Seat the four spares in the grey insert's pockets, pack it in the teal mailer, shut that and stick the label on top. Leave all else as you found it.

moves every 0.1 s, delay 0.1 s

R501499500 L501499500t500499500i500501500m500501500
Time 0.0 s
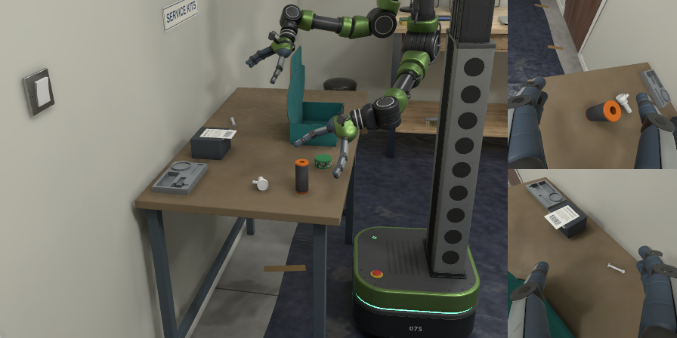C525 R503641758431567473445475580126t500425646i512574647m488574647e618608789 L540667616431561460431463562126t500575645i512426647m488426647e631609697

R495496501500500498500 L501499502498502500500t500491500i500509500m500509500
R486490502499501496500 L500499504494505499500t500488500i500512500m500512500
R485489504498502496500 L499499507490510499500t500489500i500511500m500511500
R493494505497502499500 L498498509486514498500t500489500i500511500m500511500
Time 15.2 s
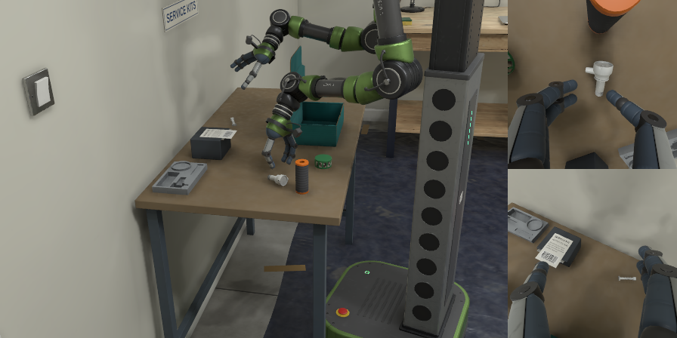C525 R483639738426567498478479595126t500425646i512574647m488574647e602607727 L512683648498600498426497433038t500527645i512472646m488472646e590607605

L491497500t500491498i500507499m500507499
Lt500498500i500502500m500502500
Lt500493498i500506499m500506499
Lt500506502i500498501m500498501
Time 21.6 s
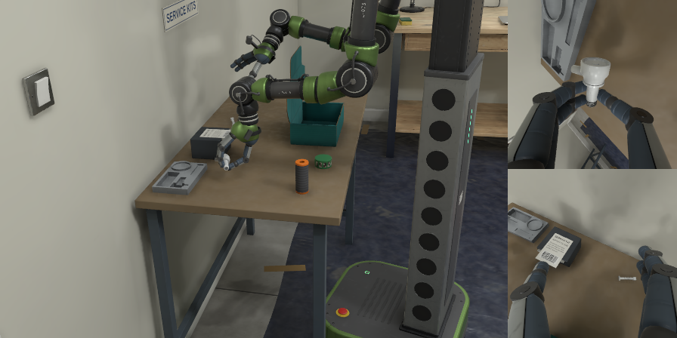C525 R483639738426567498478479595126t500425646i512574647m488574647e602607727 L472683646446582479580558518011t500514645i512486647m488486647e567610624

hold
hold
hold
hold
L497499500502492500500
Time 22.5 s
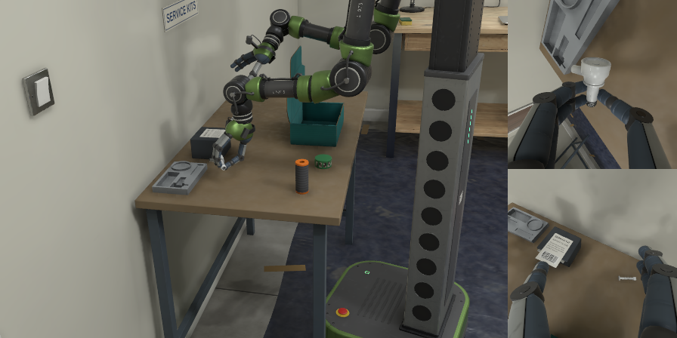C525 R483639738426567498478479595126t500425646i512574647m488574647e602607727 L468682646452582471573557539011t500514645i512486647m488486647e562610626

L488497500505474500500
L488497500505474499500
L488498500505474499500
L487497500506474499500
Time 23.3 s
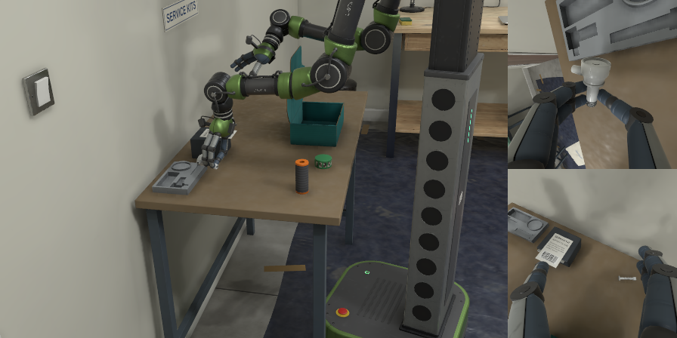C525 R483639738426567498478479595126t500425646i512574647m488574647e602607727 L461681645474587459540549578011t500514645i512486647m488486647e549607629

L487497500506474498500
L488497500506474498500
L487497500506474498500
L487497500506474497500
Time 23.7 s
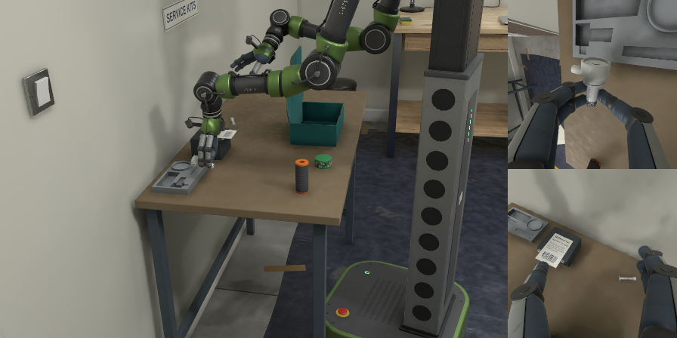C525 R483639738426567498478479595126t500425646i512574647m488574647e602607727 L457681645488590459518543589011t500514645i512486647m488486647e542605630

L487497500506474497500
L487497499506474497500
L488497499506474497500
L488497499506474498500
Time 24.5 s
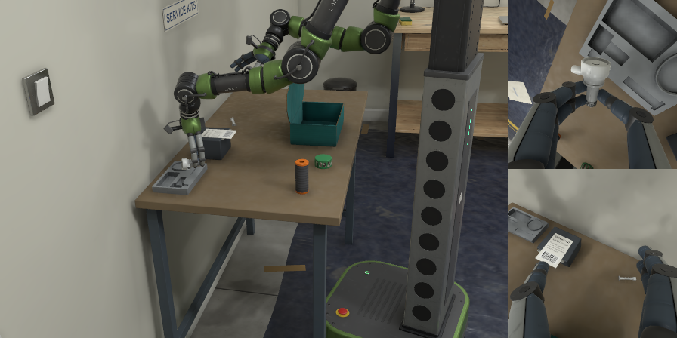C525 R483639738426567498478479595126t500425646i512574647m488574647e602607727 L449680645515595471468532589011t500514645i512486647m488486647e529600630

L488497499507474497500
L488497499507475497500
L488497499507475498500
L489497499507475498500
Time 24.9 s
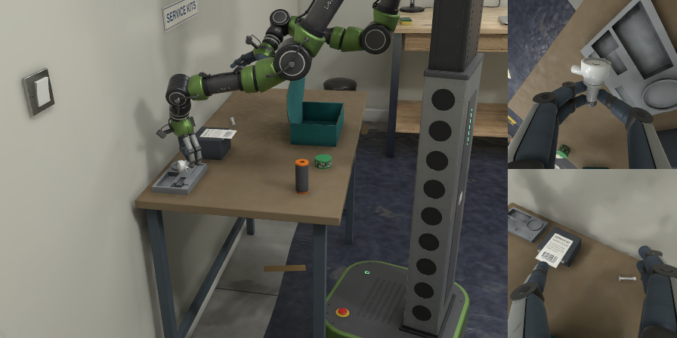C525 R483639738426567498478479595126t500425646i512574647m488574647e602607727 L446679645523596482448528581011t500514645i512486647m488486647e525598629

L489497499507474498500
L489497499508474498500
L489497499508474498500
L489497498508475499500
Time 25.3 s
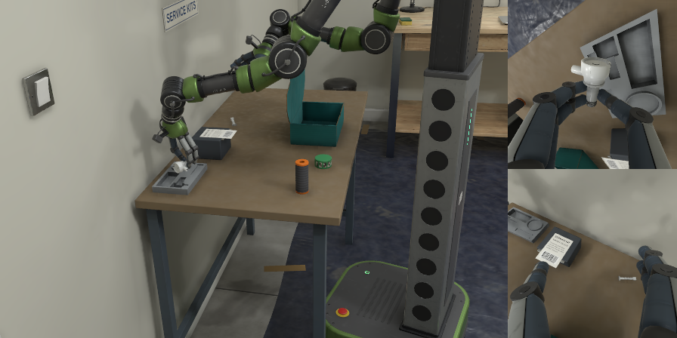C525 R483639738426567498478479595126t500425646i512574647m488574647e602607727 L441679645529596499426523563011t500514645i512486647m488486647e521596627

L489497499508475499500
L490497499508475499500
L490498499509475499500
L491501499508477499500
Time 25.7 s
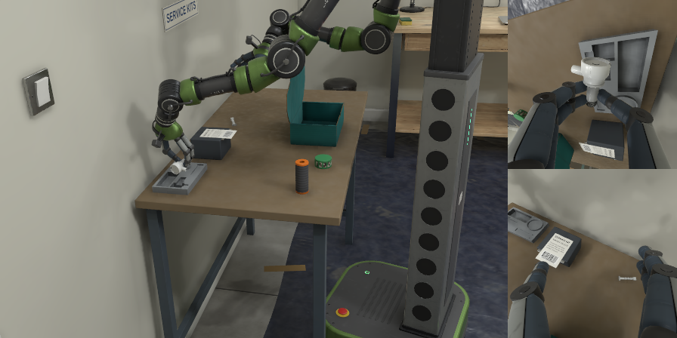C525 R483639737426567498478479595126t500425646i512574647m488574647e602607727 L438678645529595514413520546011t500514645i512486647m488486647e520595625

L492506499507479500500
L495514499505485500500
L498520500
L500517500
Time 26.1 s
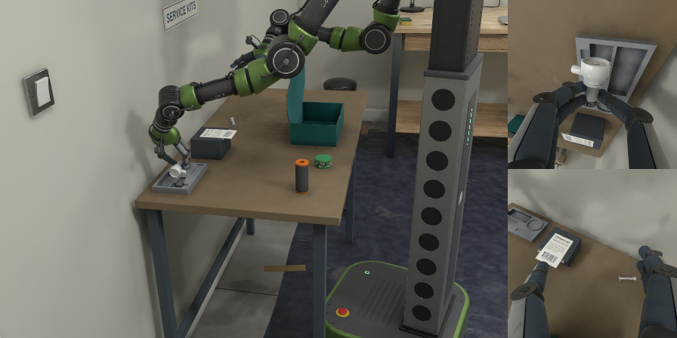C525 R483639737426567498478479595126t500425646i512574647m488574647e602607727 L435682645525593527405518527011t500514645i512486647m488486647e518594624

L501510500
hold
hold
hold
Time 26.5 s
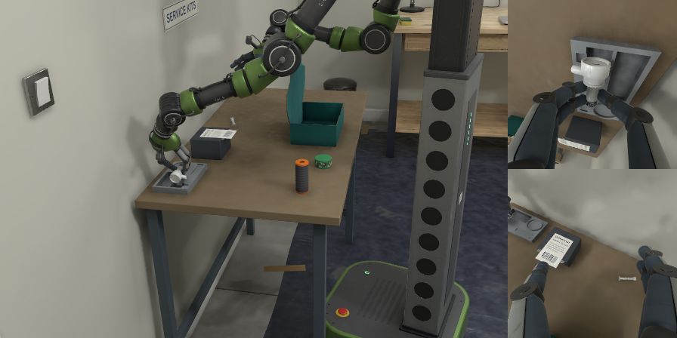C525 R483639737426567498478479595126t500425646i512574647m488574647e602607727 L435685645525593527405517526011t500514645i512486647m488486647e517593623

hold
hold
hold
L502498501
hold
hold
L502499501
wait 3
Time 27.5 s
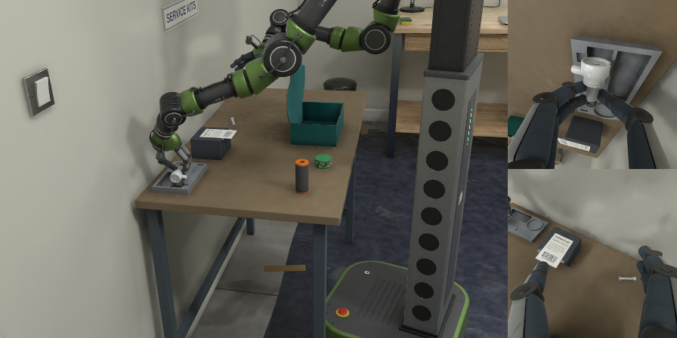C525 R483639737426567498478479595126t500425646i512574647m488574647e602607727 L435685646525593527405517526011t500514645i512486647m488486647e517593624

L501498500
R502498500e498505501 Le500505500
Re497510501 Le504513500
R501499500e496515501 Le506520500
Re496516502 Le507522500
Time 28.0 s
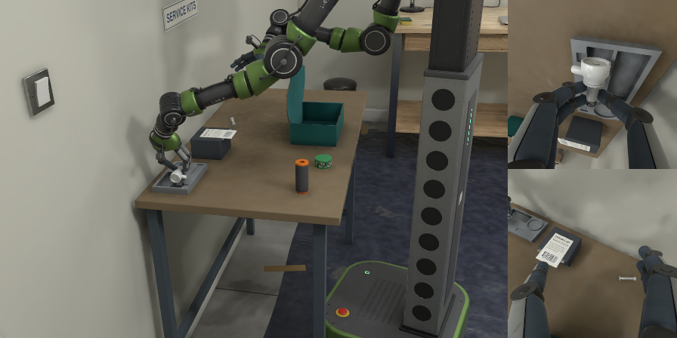C525 R483639737426567498478479595126t500425646i512574647m488574647e602608727 L435685646525593527405517526011t500514645i512486647m488486647e518595624

R501500500e496514502 L501499501e505518500
Le502511500
hold
hold
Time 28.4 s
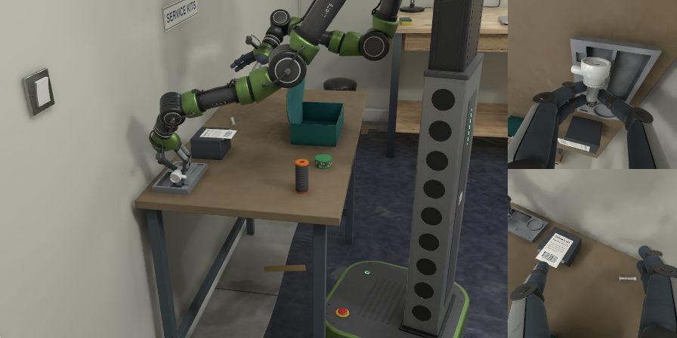C525 R483639737426567498478479595126t500425646i512574647m488574647e601613727 L435685646525593527405517526011t500514645i512486647m488486647e520601624

L502498500
hold
hold
L501499500
L501499500500500499500
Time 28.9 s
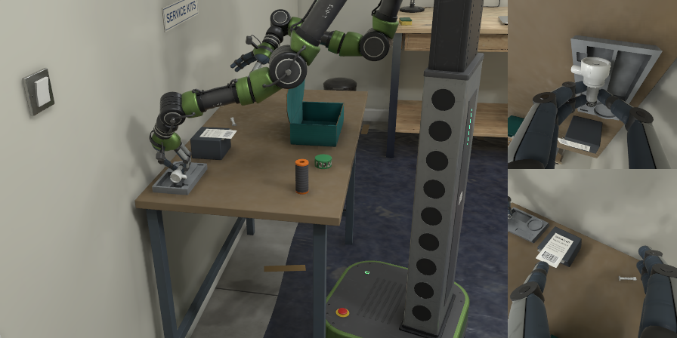C525 R483639737426567498478479595126t500425646i512574647m488574647e601613727 L435685646525593527405517526011t500514645i512486647m488486647e521602624

L500502500499501497500
L500505499498502494500
L501507499498502494500
R501499501 L500507499498502494500
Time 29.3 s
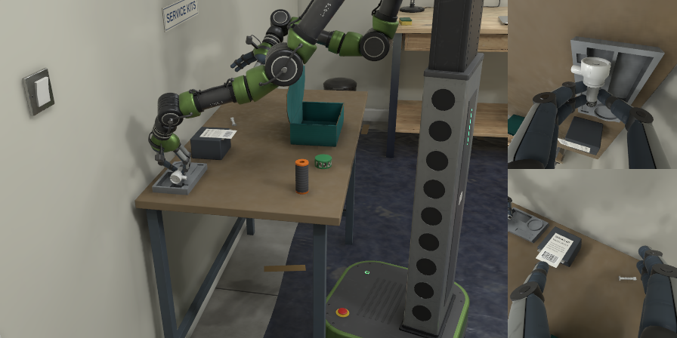C525 R483639737426567498478479595126t500425646i512574647m488574647e601613727 L435686645529592526406522527011t500514645i512486647m488486647e516599624

L501507499499501496500
L501506500
L502506499
L501505498t500490497i500511496m500510496
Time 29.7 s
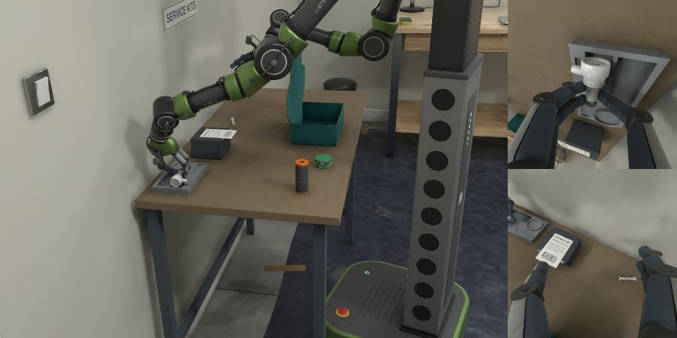C525 R483639737426567498478479595126t500425646i512574647m488574647e601613727 L435689645533591525408526528011t500514645i512486647m488486647e512595624

Lt500496499i500504499m500504499
Lt500501500i500499500m500499500
Lt500502500i500498500m500498500
L502499500t500503500i500497500m500497500
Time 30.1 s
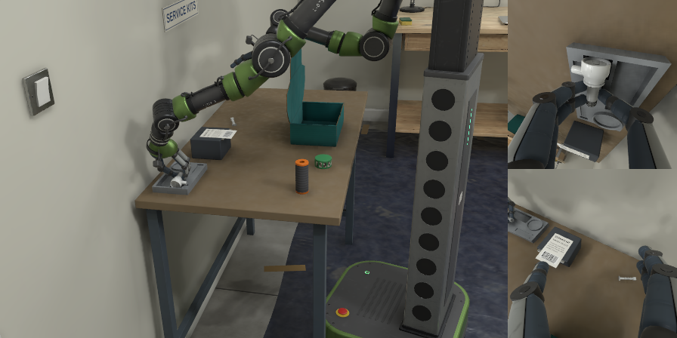C525 R483639737426567498478479595126t500425646i512574647m488574647e601613727 L435690645533591525408526528014t500516646i512485647m488485647e510594624

Lt500504500i500496500m500496500
Lt500506500i500495500m500495500
hold
Lt500505500
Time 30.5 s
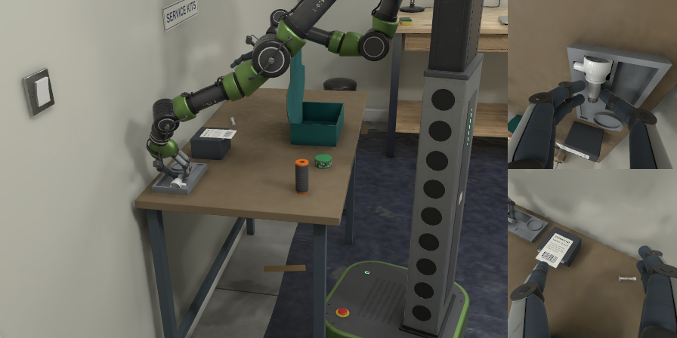C525 R483639737426567498478479595126t500425646i512574647m488574647e601613727 L435690645533591525408526528022t500519646i512481647m488481647e510594624

Lt500504500
Lt500504500
hold
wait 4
R490496502502501496500 L501490501
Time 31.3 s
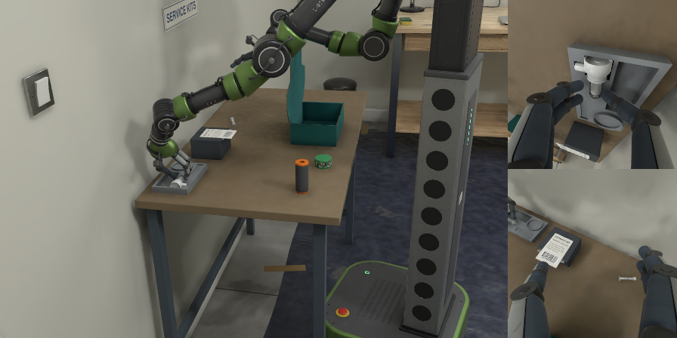C525 R483639738426567498478479595126t500425646i512574647m488574647e601613727 L435690645533591525408526528026t500522645i512479647m488479647e510594624

R478493504504502491500 L501481501t500502501
R464488506506503487500 L502472500t500500501
R457486508507504484500 L502469501t500503500i500495499m500495499
R459485507507504485500 L504466506500502501500t500511500i500487500m500487500
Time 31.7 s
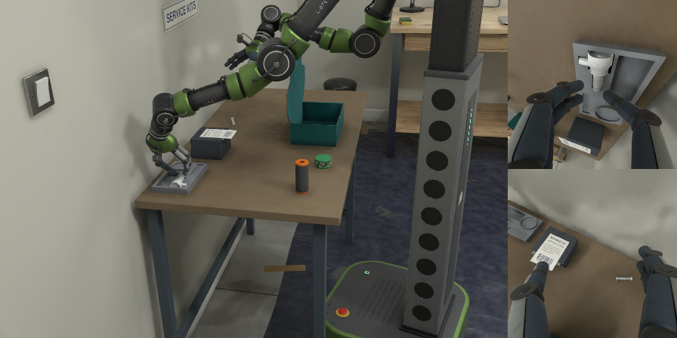C525 R474637739434575503478477595126t500425646i512574647m488574647e589609730 L435683645533591524407526528029t500524646i512479647m488479647e515598624

R467487506506503487500 L507466513501505502500t500519500i500479500m500479500
R480491504 L512470522501508504500t500525500i500474500m500474500
L515474530502511505500t500523500i500476500m500476500
L517477536501513506500i500484499
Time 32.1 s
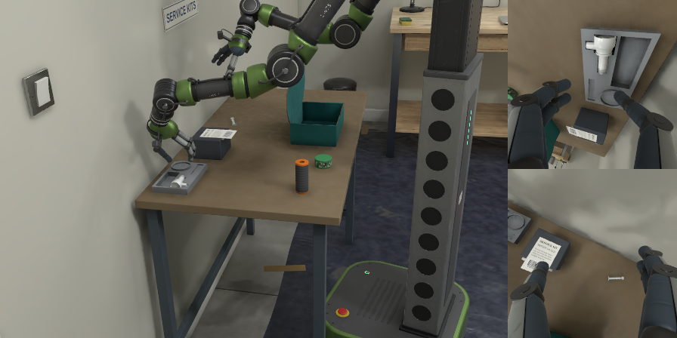C525 R466634741443581508478475594126t500425646i512574647m488574647e577603731 L437675649531592523408523533071t500545646i512457647m488457647e519601625

L516478540501513507500
L515478541500513507500
L513478541500512507500
L512478541499511507500
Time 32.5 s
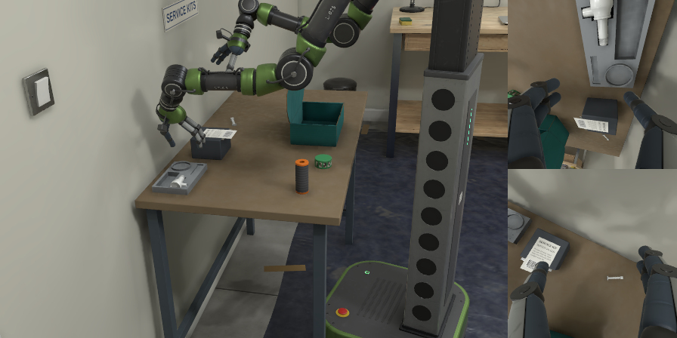C525 R466634741443582509478474594126t500425646i512574647m488574647e576602731 L441668661528594520413516546093t500556646i512445646m488445647e526605628

L511477541499511507500
L511477541499510507500
R502499500 L511478540499509506500
L509480536499508505500
